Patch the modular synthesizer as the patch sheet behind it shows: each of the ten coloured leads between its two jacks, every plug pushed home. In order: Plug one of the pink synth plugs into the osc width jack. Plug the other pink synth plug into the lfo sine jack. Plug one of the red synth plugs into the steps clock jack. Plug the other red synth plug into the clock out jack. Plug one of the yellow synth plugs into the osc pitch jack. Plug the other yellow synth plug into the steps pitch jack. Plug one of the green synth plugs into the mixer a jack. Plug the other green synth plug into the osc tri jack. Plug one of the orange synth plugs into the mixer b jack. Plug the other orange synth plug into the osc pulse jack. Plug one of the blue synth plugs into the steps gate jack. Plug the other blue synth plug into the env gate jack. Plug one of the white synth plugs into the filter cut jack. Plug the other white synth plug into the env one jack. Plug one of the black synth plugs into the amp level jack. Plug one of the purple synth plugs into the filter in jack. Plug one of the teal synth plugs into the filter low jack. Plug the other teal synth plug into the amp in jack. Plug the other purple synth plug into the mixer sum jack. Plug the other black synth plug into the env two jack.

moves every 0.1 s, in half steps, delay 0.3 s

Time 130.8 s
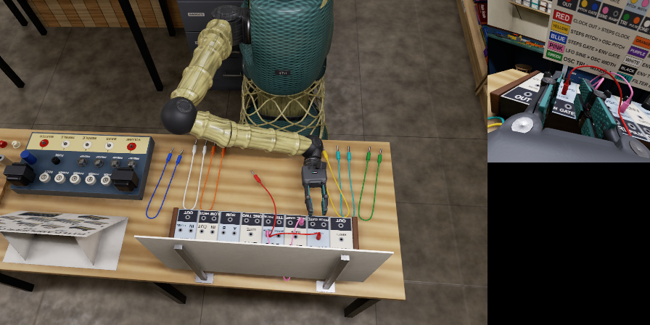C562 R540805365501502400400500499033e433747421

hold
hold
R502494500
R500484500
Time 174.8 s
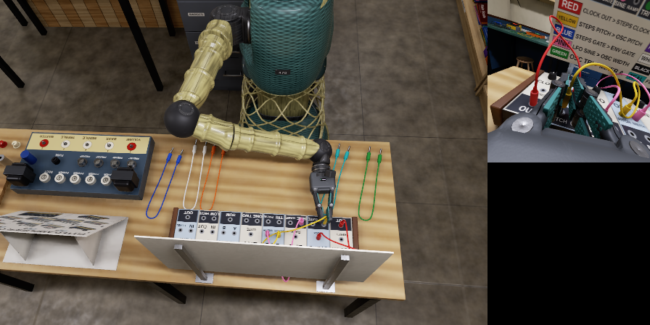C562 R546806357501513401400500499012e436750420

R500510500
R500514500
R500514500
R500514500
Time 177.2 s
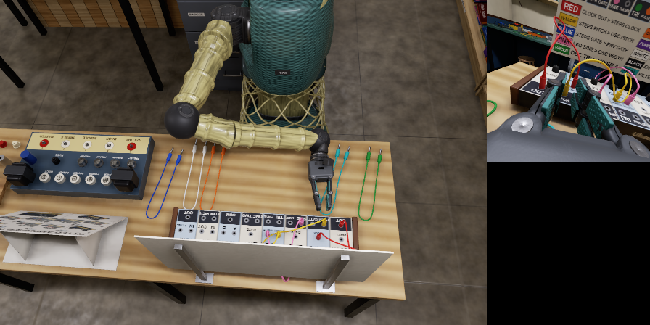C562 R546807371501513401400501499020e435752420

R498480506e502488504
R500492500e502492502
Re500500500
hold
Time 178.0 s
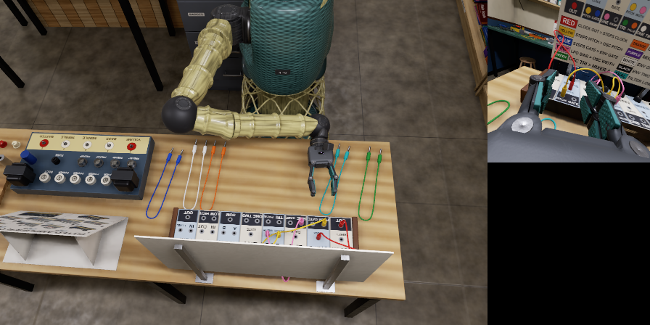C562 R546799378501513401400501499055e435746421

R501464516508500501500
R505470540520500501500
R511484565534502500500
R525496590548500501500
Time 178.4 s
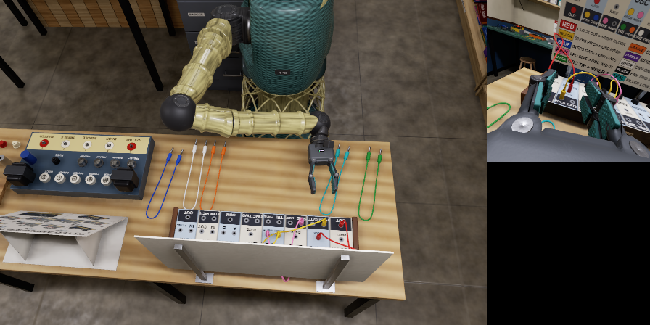C562 R546795379501515401400500499055e434743422

R540502607556500500500
R556504616560500502500
R568506613562500502500e569486489
R576506603564500501500e574470495
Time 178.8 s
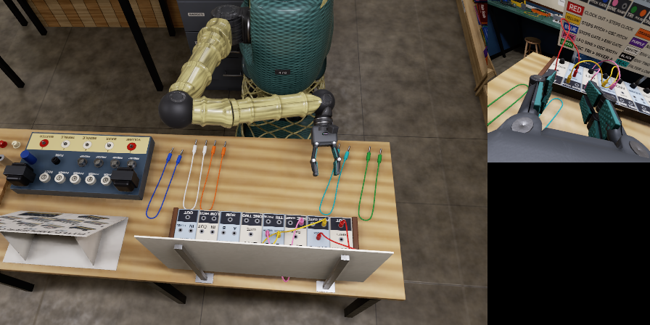C562 R549792395501542409400500499055e434741423

R577504589564502499503
R572502559564506499503
R570504531564510497500e558510492
R569504511564514495500e552510494
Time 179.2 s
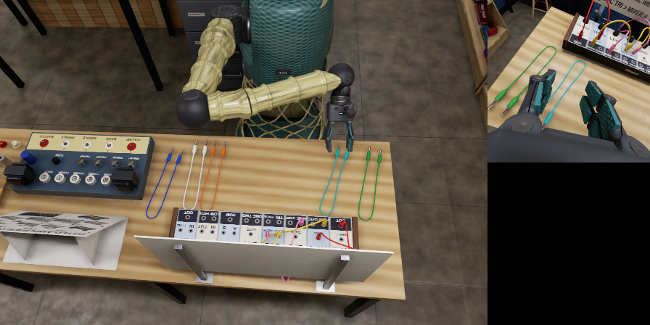C562 R564793418500577437400500499055e447738421

R568500503560518496503e553538488
R568508497550520494500e555556486
R568520493536520493500e555550490
R562540496520516495500e550546492
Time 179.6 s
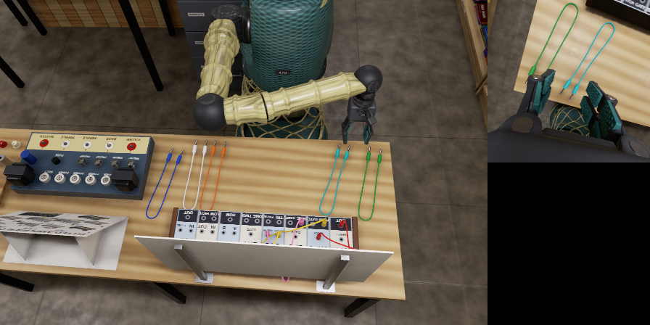C562 R579793425498598478400500508061e460741419

R552558498510514497500e546540495
R536578497504510498500e532542496
R522586496500506498500e516548495
R508578497e506542496
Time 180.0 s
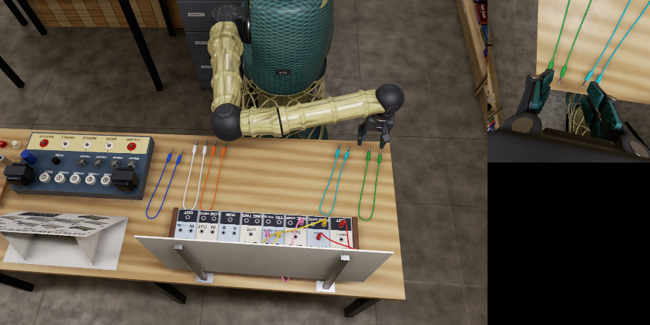C562 R592799424500600502402500522061e472751416

R502562500e498534496
R500542500
R500520500
hold
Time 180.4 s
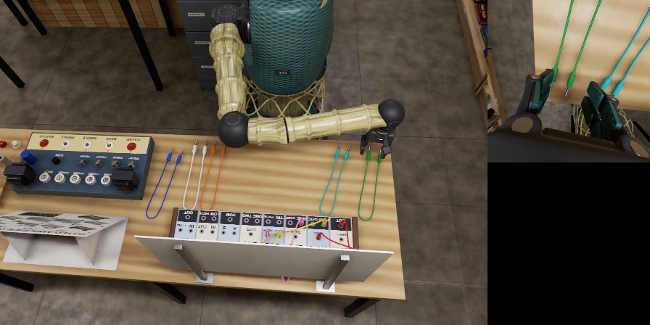C562 R597816423501600503403500526061e476761415

hold
R500500500
hold
R500500500500500500467
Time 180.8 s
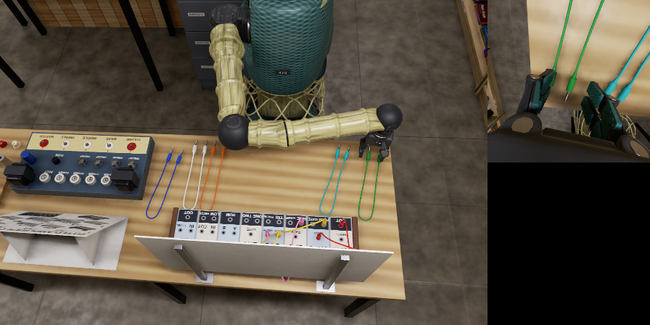C562 R597820423501600502403500525061e476764415

R498502496500502500500
R496504494
R493506492500502500500
R493506492
R493506492500502500500
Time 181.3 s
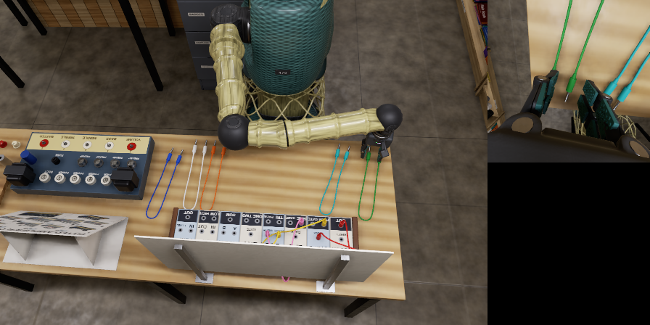C562 R596820423501600502403500526035e476764415

R495508492
R496508494
R496508494500502500500
R496508494
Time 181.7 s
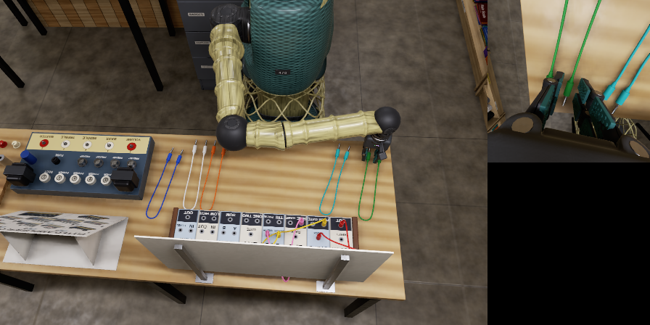C562 R595822421501600502404500527028e474765415

R498508496
R498510496
R500510498
R500510500
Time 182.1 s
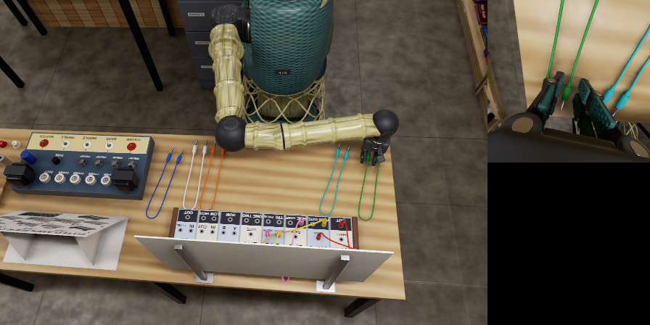C562 R594824420501600502404500528028e473766415

R500510500
R500512500
R500512500
R500510500
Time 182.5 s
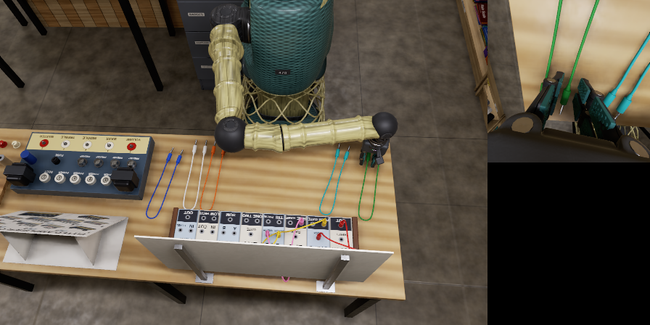C562 R594826419501600502404500528028e473767415

R500500500
hold
hold
hold
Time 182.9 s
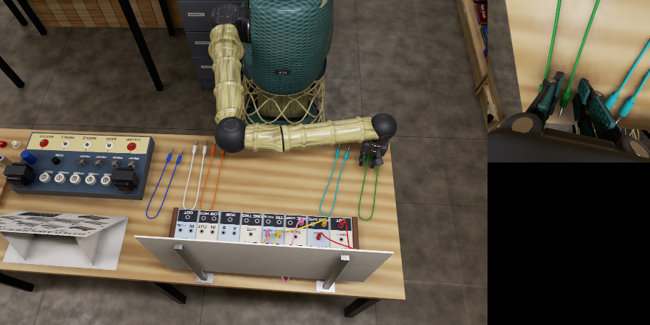C562 R594827419501600502404500528028e473767415

hold
hold
R500500502500500500472
hold
hold
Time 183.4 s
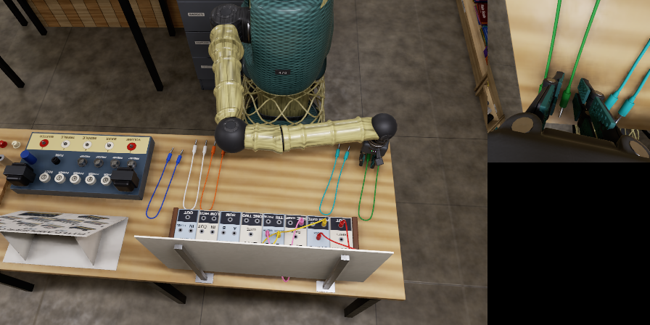C562 R594827419501600502404500528028e473767415

hold
hold
hold
hold
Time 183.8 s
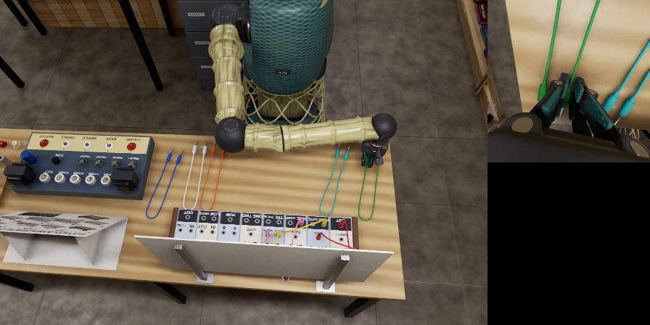C562 R594827419501600502404500528012e473767415

hold
R500494500
R500482500
R500456500
R498428500
R490398497496500502500e492446505
R475382492492500505500
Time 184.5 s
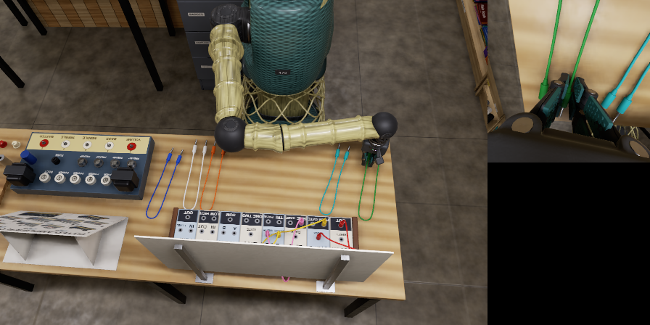C562 R594825419501600502404500528012e473766415

R448386480486498505500
R417402468478496506500
R391432458473494508500e407438517
R376462451469494510500e395452520
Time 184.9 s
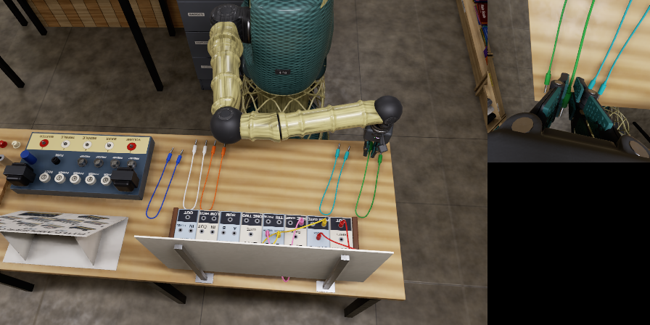C562 R590802418500600498404500528012e471754416

R370484447465494511500e387462524
R370494447465496511500e384470528
R368500447465494511500e382480533
R366500445463494511500e378484539
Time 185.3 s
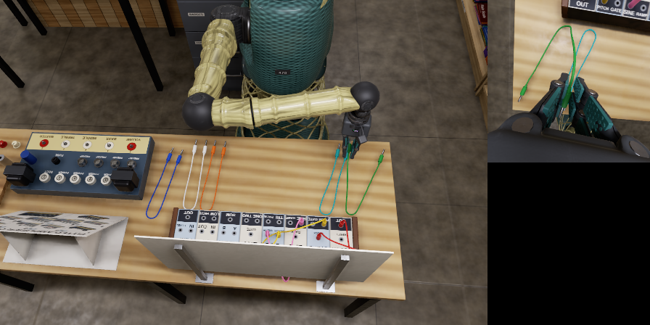C562 R566789408495597476403501524012e452740419

R366500447463494509500e377490547
R368498449464494507500e377498553
R368498447464494507500e378506559
R368498447462496507500e380516563
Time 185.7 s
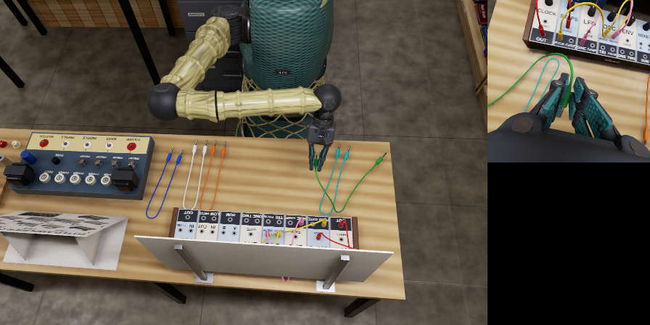C562 R537789397490586450402500519012e426735426

R368498447462494507500
R370498447462494507500
R370498449462494505500
R376498449462494505500
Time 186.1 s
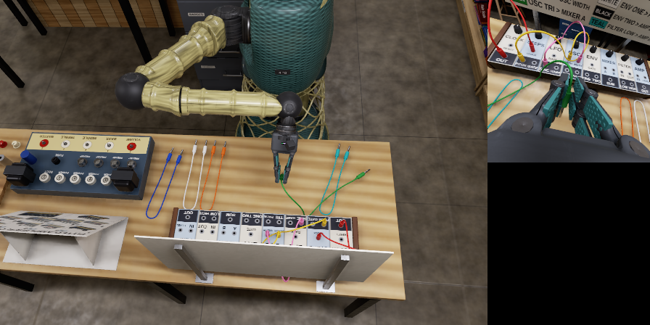C562 R508788385490569429401500515012e399737439

R396498445462494505500
R420498444462494505500e436554555
R452500441462494503500
R476500440460494503500
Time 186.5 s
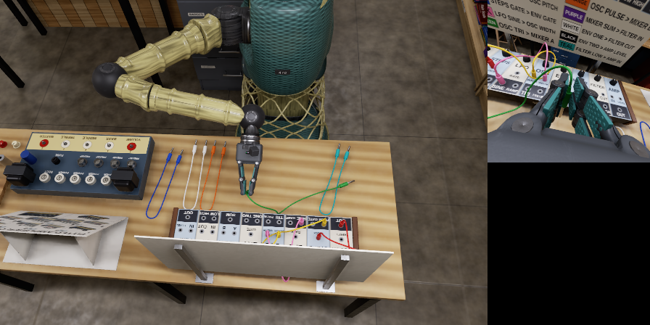C562 R481788374491547412401500510012e374744457

R490504439462494503500
R496510444466494502500
R499528458472494500500
R500544472480496499500
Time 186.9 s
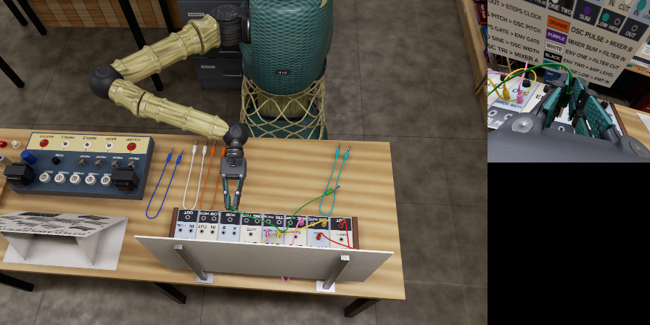C562 R471787361494521402400500506012e365754464

R503552484
R504550494
R504536500
R502518500
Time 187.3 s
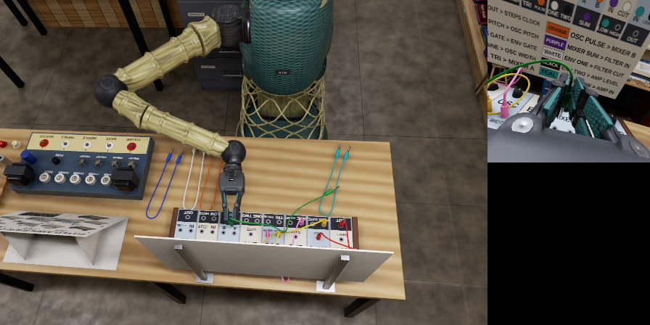C562 R470794353497503400400500503012e366763461

R502508500500500500500
hold
hold
R500498500
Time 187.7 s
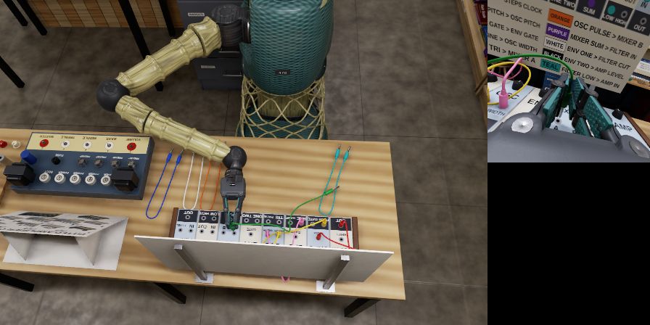C562 R470800352497503400400500503012e367767460

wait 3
R500500498
R500502496
R502504498
R502504500
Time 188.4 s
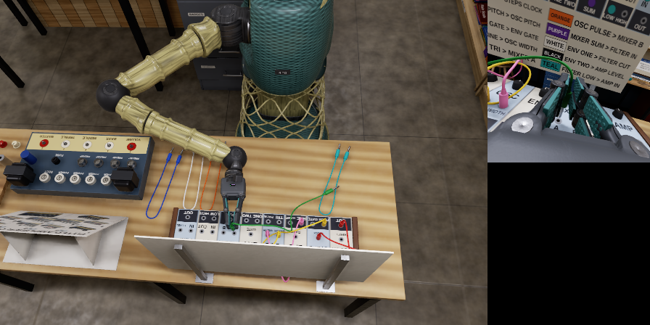C562 R470801352497503400400500503012e367768460

R500506500
R500508500
R500510500
R502510500
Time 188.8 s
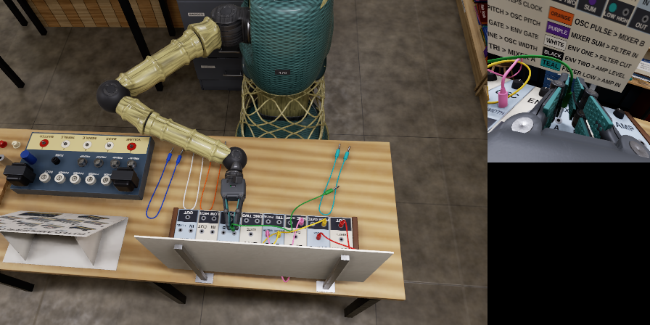C562 R470802352497503400400500503012e367768460

R502510500
R500510500
R500512500
R500512500
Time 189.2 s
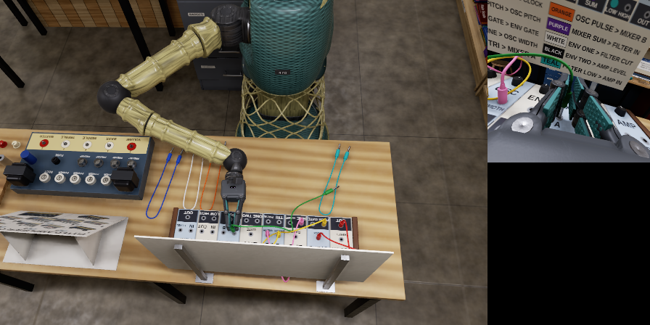C562 R470804352498503400400500502012e367769459

R500512500
R500512500
R500514500
R500516500
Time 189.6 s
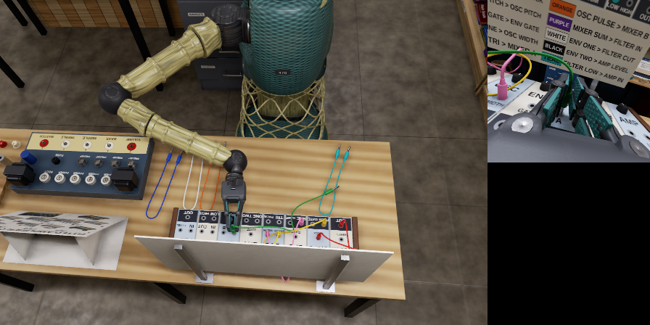C562 R470806352498503400400500502012e368770459

R500514500
R500514500
R500518498
R500522498
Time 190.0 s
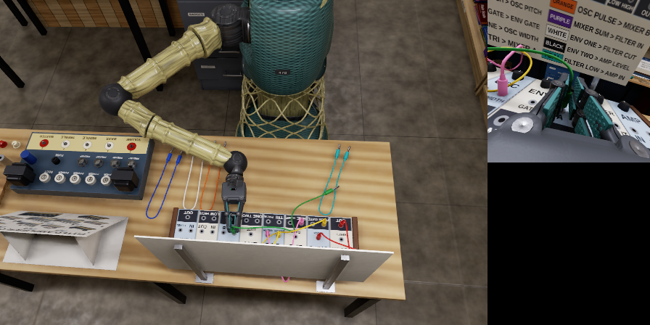C562 R470808352498502400400500502012e368772459

R500524498
R500522498
R500520498
R500520498
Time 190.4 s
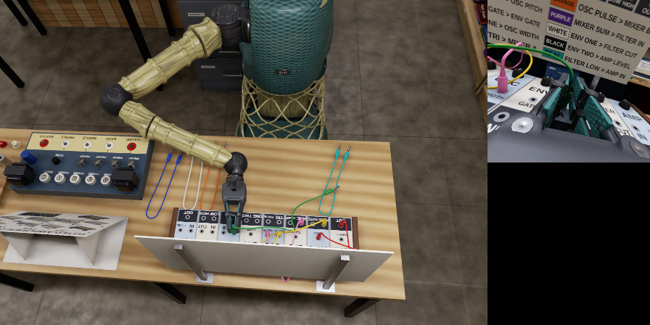C562 R470810352498502400400500502012e368773458

R500520498
hold
hold
R500510498502500500510
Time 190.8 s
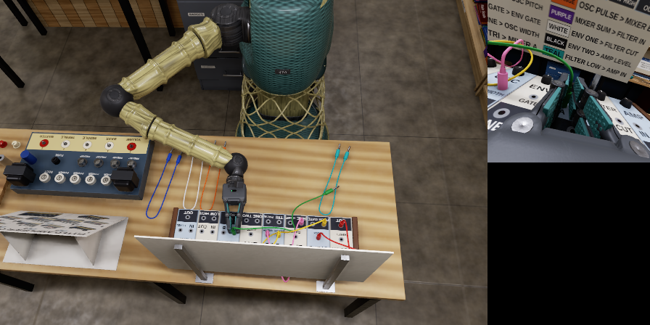C562 R470811352498501400400500502012e368774458

R500502500502500500508
R500490504
R501484518
R503488540
R502490560
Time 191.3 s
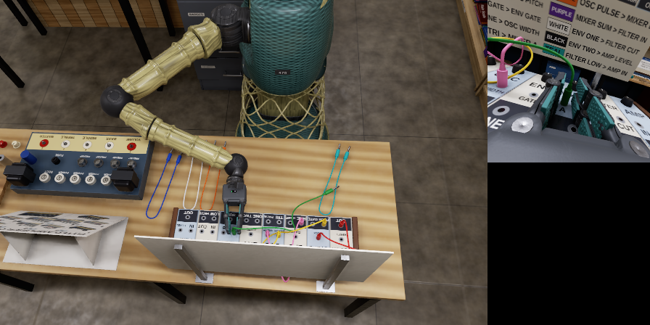C562 R470812352498502400400500502022e368774458

R501484574
R501476576500500500513
R504466558
R503458536500500500533
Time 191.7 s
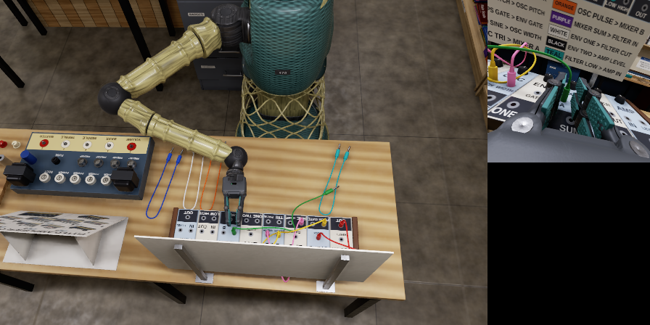C562 R471810360498502400400500502020e366773461

R501466514
R502478504
hold
hold
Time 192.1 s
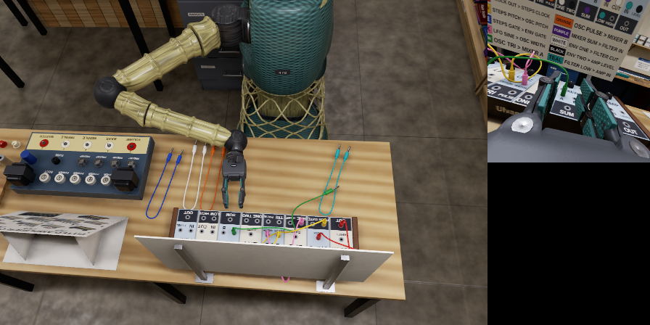C562 R471803373498502400400500502046e362770466

hold
R500492500
R500482502
R503468508502500500500
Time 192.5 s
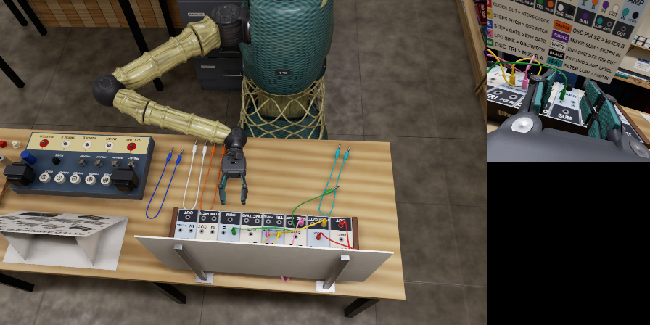C562 R471800373498502400400500502055e362768467

R503458520508500501500
R505464544520500501500
R507480570534500500500e484460527
R512494579548500499500e492452523
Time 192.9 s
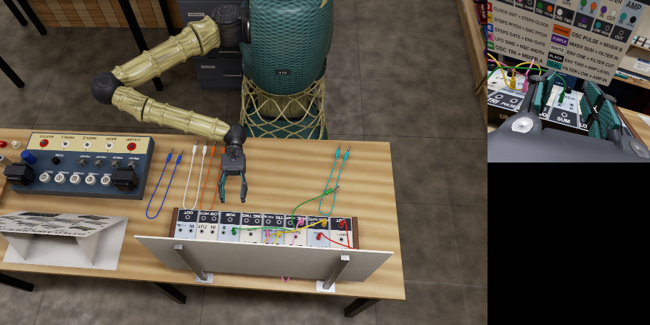C562 R471795374498504400400500502055e361766467

R517502575556500498500e503444512
R534504552558500500500e521438486
R552504526560500500500e545434459
R575504507564502499500e569434431
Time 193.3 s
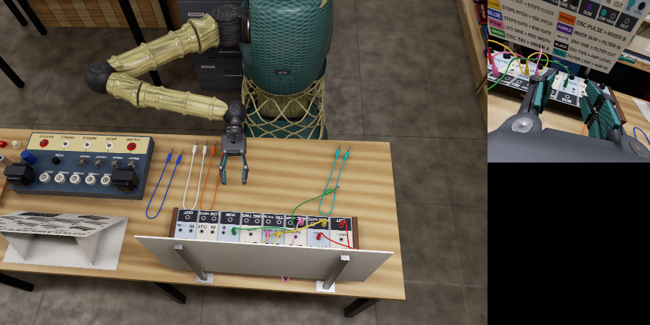C562 R473792389498531405400500502055e359757472

R592504497564502499500e586440416
R602502495564504497500e598448411
R604502495564508495500e608464410
R602500495562518494500e612478412
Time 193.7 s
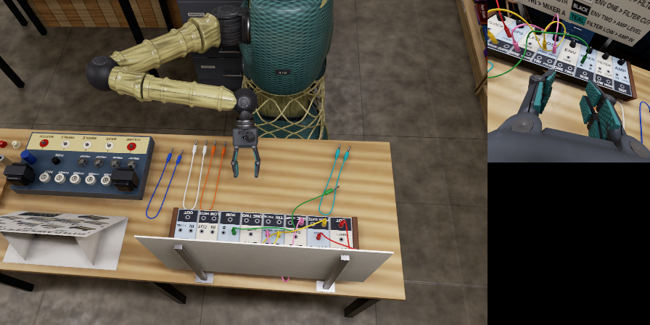C562 R485793394498569428400500503055e367744465

R598500495560530492503e612490418
R596500497555542488500e607502428
R596502497547548487505e598510439
R596500495535552487500e592512447
